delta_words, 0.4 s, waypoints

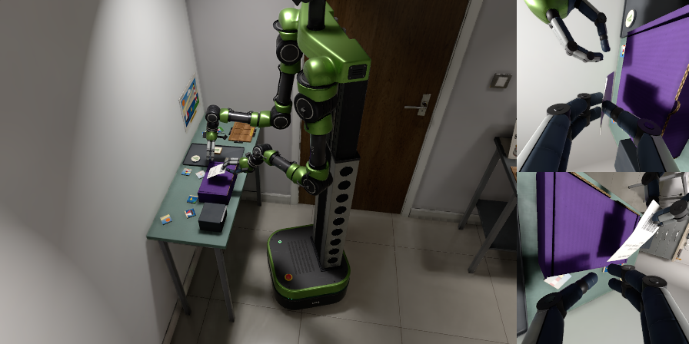R -316 1364 1538, -10 74 -66, 15 -65 -75, 13, tips 0 -16 146, 12 15 146, -12 15 147. L -228 1351 1443, -95 27 16, 26 96 -5, 0, tips 0 6 144, 12 -7 146, -12 -6 146. Base. Camera 2364, -3 69 72, 100 4 0

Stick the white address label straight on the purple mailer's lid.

R right 0t500500501i500500500m500500500 L left 5 down 45 away 14 tipnear 2 tipright 10 open 1t500490495i500509496m500509496 B500500500
